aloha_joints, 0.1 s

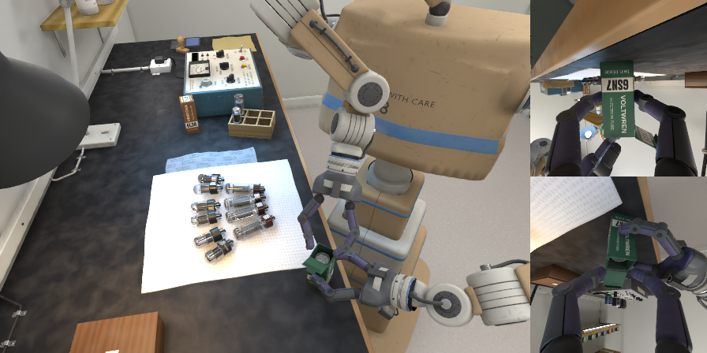R joints 126 -10 -119 115 -59 -20 111, 424 -22 916, 61 13 -78, -21 98 0, 36, tips 0 -27 146, 0 26 147. L joints 68 29 -93 82 -18 28 -35, 429 -16 849, 0 -94 -34, 100 0 0, 36, tips 0 26 146, 0 -27 146. Torso joints 434. Camera 812 104 1468, -61 -41 -68, -54 84 -2
[1.192, 0.507, -1.621, 1.423, -0.306, 0.485, -0.610, 0.29, 0.000, 0.026, 0.146, 0.000, -0.027, 0.146, 2.198, -0.170, -2.077, 2.008, -1.027, -0.341, 1.933, 0.29, 0.000, -0.027, 0.146, 0.000, 0.026, 0.147, 0.434]

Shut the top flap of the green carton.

[1.190, 0.505, -1.623, 1.419, -0.305, 0.486, -0.613, 0.17, 0.000, 0.021, 0.144, 0.000, -0.019, 0.144, 2.208, -0.116, -2.071, 1.956, -0.974, -0.239, 1.867, 0.10, 0.000, -0.015, 0.146, 0.000, 0.014, 0.147, 0.435]
